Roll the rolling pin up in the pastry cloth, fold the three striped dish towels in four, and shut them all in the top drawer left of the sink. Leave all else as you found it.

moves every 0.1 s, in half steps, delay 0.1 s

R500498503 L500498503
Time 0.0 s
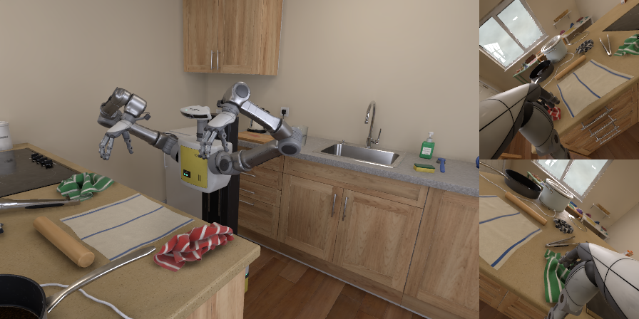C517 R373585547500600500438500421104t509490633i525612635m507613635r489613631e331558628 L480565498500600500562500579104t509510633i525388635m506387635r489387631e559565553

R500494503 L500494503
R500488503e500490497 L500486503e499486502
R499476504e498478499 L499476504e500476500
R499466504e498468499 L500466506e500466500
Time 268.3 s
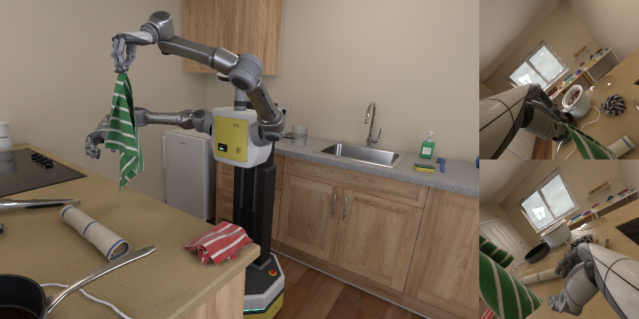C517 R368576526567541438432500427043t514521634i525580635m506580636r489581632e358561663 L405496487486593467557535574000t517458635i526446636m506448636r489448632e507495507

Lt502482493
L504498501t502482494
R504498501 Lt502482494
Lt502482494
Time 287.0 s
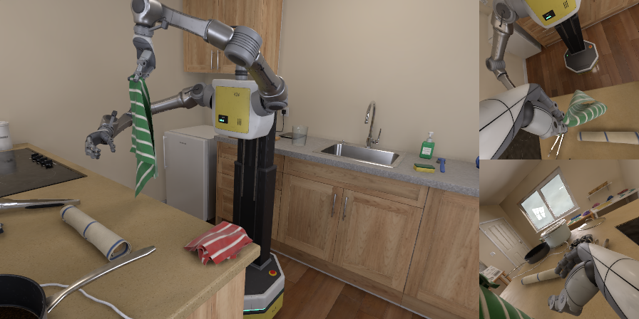C517 R367576526567541438432500427043t514521634i525580635m506580636r489581632e362553662 L413504498475580445494442419000t517457636i526446636m506447636r489448632e504475497

L498490496506470484500t502482493
L500490497506470484500t502482493
L498492499506470484500t502482494
L497496500503470487500t502482494
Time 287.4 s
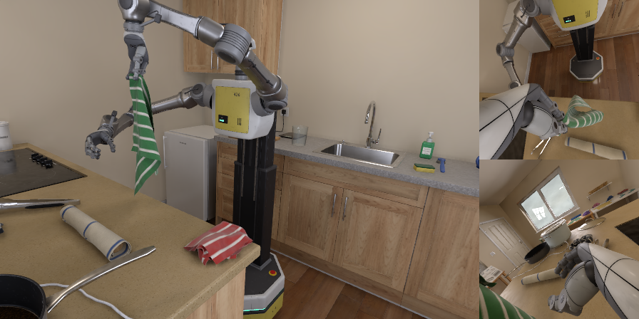C517 R367576526567541438432500427043t514521634i525580635m506580636r489581632e362553662 L413503498498584446506446416000t517457635i526446636m506448636r489448632e495473504

L499498502501468493500t502482494e473494525
L502498501500468497500t502482494
L504498498500466500500t502482494
L504498498499466502500t502482493
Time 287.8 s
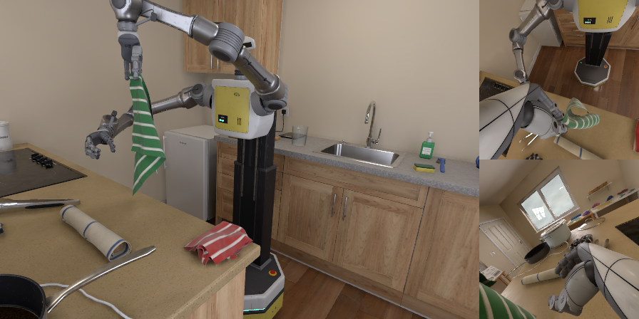C517 R367576526567541438432500427043t514521634i525580635m506580636r489581632e362553662 L412503498515585449523447418000t517457636i526446636m506448636r489448632e490471508

L501498498499466502500t502482493
L500498500499466502500t502482494
L502498501500466500500t502482494
L503498500502468501500t502482494
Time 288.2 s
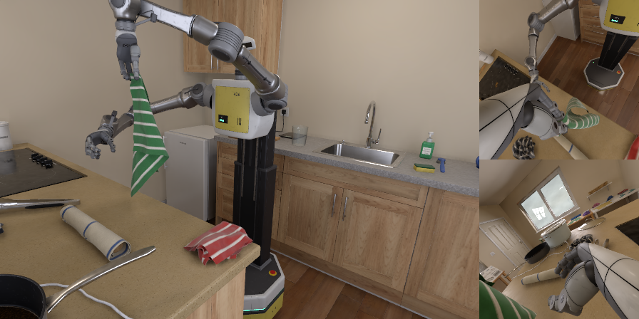C517 R367576526567541438432500427043t514521634i525580635m506580636r489581632e362553662 L412503497528585454544447428000t517457635i526446636m506448636r489448632e489471509

L503498500500468503500t502482493e491496508
L504498498499466502500t502482493
L504498498500466500500t502482494
L501498498500466500500t502482494
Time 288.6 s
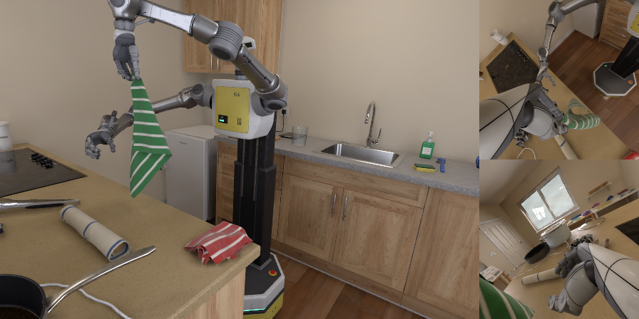C517 R367576526567541438432500427043t514521634i525580635m506580636r489581632e362553662 L412502497538585463560447441000t517457635i526446636m506448636r489448632e489470510

L501498498500466500500t502482494
L503498500499466502500t502482493
L504498498499466502500t502482493
L504498498500466500500t502482494e492496509
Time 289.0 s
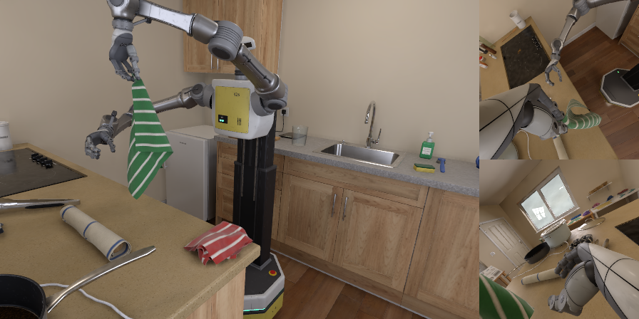C517 R367576526567541438432500427043t514521634i525580635m506580636r489581632e362553662 L412502497546585474574447458000t517457635i526446636m506448636r489448632e489470511

L504498498500466500500t502482494
L504498498499466502500t502482494
L504500498499466502500t502482493
L504500498500466500500t502482493
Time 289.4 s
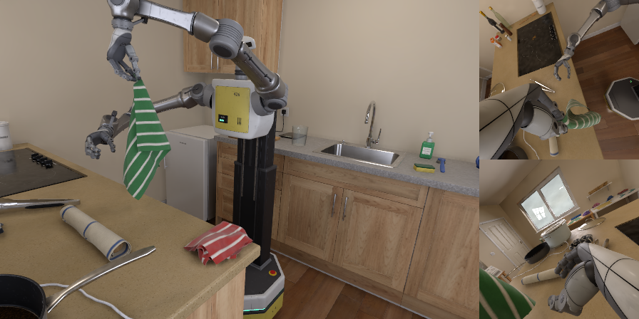C517 R367576526567541438432500427043t514521634i525580635m506580636r489581632e362553662 L412502497551585486582447478000t517457635i526446636m506448636r489448632e490468511

L504498498500466500500t502482494
L504498498500466500500t502482494
L505498497499466502500t502482494e496496507
L507498498499466502500t502482493
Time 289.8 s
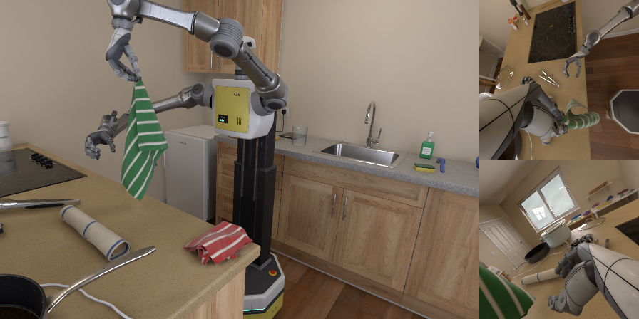C517 R367576526567541438432500427043t514521634i525580635m506580636r489581632e362553662 L412503497554584500584446500000t517457635i526446636m506448636r489448632e490468511

L506498500500466500500t502482494
L506498500502466501500t502482494
L504498498499466502500t502482494
L505498497499466502500t502482494
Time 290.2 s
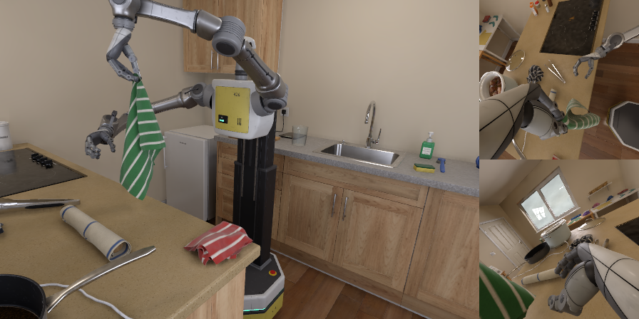C517 R367576526567541438432500427043t514521634i525580635m506580636r489581632e362553662 L412502497551585514582447521000t517457635i526446636m506448636r489448632e491466511

L507498498500466500500t502482494
L507498498500466500500t502482493e498496506
L507498498500466500500t502482493
L507498498500466500500t502482494
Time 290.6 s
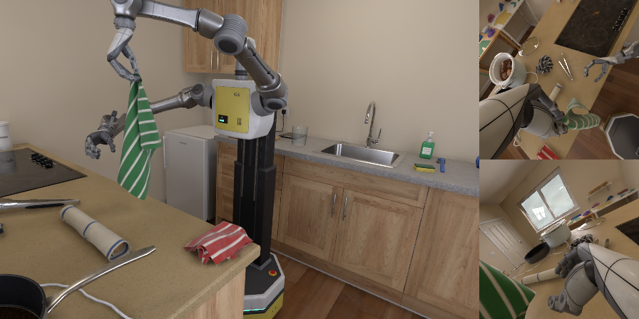C517 R367576526567541438432500427043t514521634i525580635m506580636r489581632e362553662 L412502497546585526574447542000t517457635i526446636m506448636r489448632e493464511

L507500498500466500500t502482494
L507500498499468502500t502482494
L506498500499470502500t502482494
L507496501500480500500t502482494
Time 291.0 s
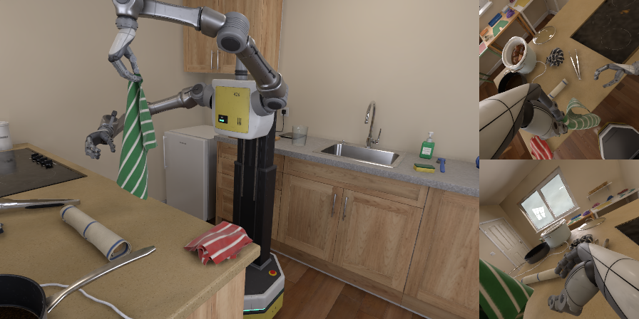C517 R367576526567541438432500427043t514521634i525580635m506580636r489581632e362553662 L412503497538585536561447559000t517457635i526446636m506448636r489448632e495463511

L506498502t502482494
Lt502482493
Lt502482493
Lt502482494
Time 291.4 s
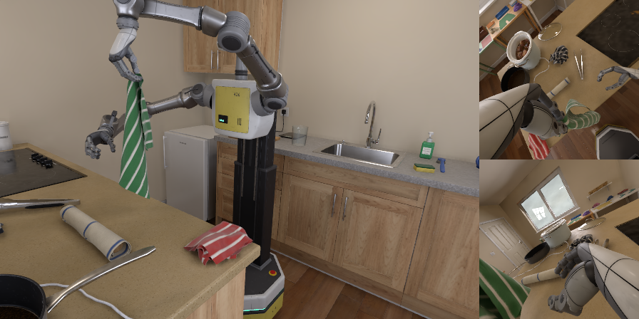C517 R367576526567541438432500427043t514521634i525580635m506580636r489581632e362553662 L412503497536585539557447562000t517457635i526446636m506448636r489448632e496462511

Lt502482494
Lt502482494
Lt502482494
Lt502482494
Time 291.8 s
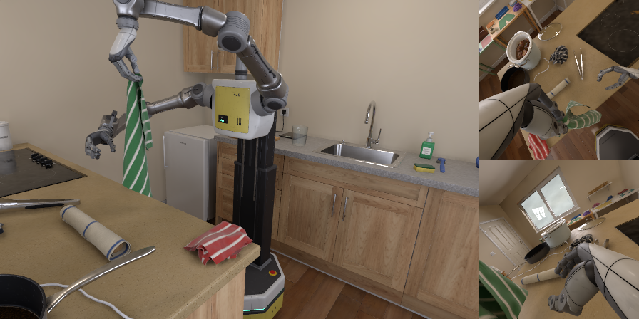C517 R367576526567541438432500427043t514521634i525580635m506580636r489581632e362553662 L412503497536585539558447562000t517457635i526446636m506448636r489448632e496462511

Lt502482494
Lt502482494
Lt502482494
Lt502482494
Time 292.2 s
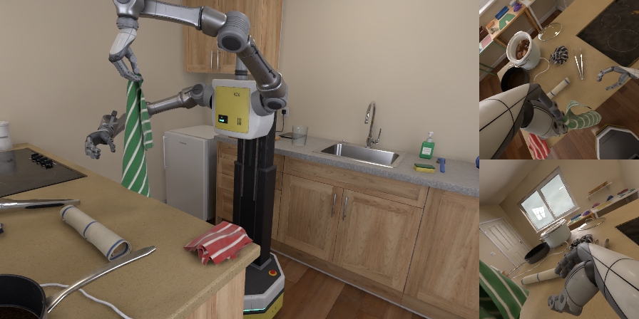C517 R367576526567541438432500427043t514521634i525580635m506580636r489581632e362553662 L412503497536585539558447562000t517457635i526446636m506448636r489448632e496462511

Lt502482494
Lt502482494
Lt502482494
Lt502482494
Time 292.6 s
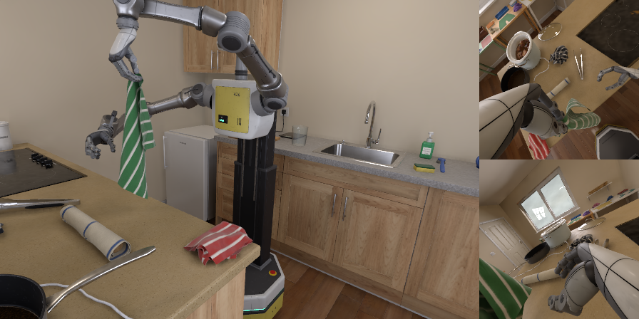C517 R367576526567541438432500427043t514521634i525580635m506580636r489581632e362553662 L412503497536585539558447562000t517457636i526446636m506448636r489448632e496462511

Lt502482494
Lt502482493
Lt502482493
Lt502482494
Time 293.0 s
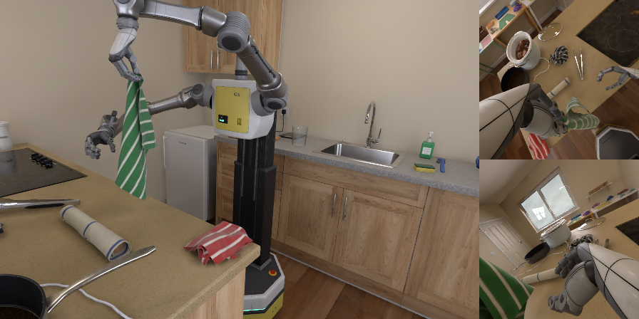C517 R367576526567541438432500427043t514521634i525580635m506580636r489581632e362553662 L412503497536585539558447562000t517457635i526446636m506448636r489448632e496462511

Lt502482494
Lt502482494
Lt502482494
Lt502482494
